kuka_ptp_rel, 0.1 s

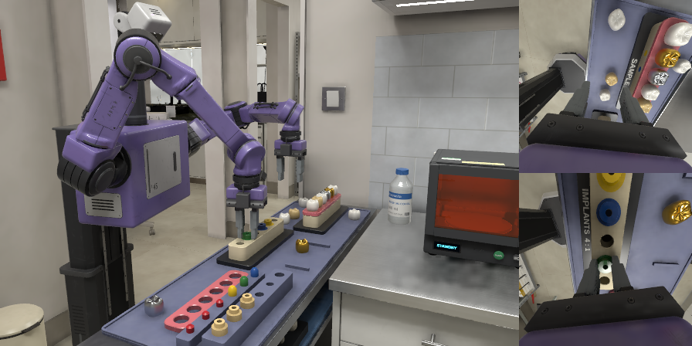R joints 154 2 34 119 -11 -50 148, 393 -65 68, 0 1 -100, 100 6 0, 24. L joints 131 70 61 119 -37 -113 -18, 427 290 138, 0 0 -100, 98 -18 0, 55. Torso joints 748. Base. Camera 716 -1052 445, -28 94 -21, 96 28 -1

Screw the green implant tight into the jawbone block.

R: PTP_REL {A1 0.04, A2 0.00, A3 -0.05, A4 0.04, A5 0.02, A6 0.06, A7 0.04}
R: GRIP(34.4)
